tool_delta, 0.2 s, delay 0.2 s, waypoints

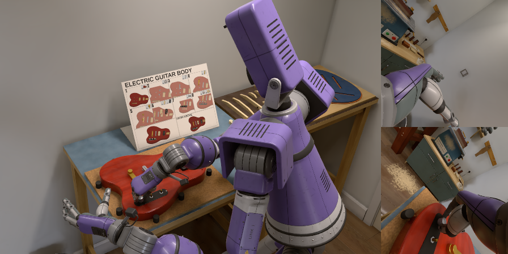R -122 1103 1105, -20 93 31, -84 1 -55, 6, tips 15 32 124, 15 60 126, 6 45 62, -10 43 56. L -244 872 867, -31 0 95, 94 -12 31, 96, tips 15 12 123, 21 -106 124, 4 -106 125, -13 -107 122. Base. Camera 1181, 3 58 81, 100 -5 0

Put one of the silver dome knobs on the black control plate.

R501500500500500500505t500497500i500503500m500500500r500499501 L500501500498499501500 B499500500
